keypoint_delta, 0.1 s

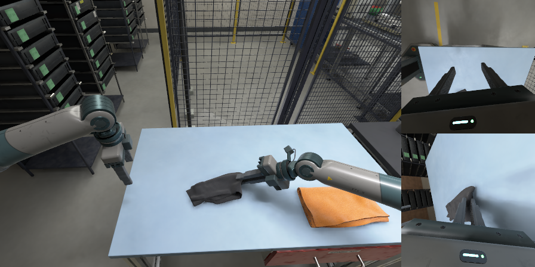R 160 659 433, -66 70 28, 64 72 -28, 13. L -246 543 394, 0 100 9, -21 -8 97, 80. Base. Camera 1545, 0 69 73, 100 0 0

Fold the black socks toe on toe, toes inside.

R509506499489484507503505501 L500500500 B500500500
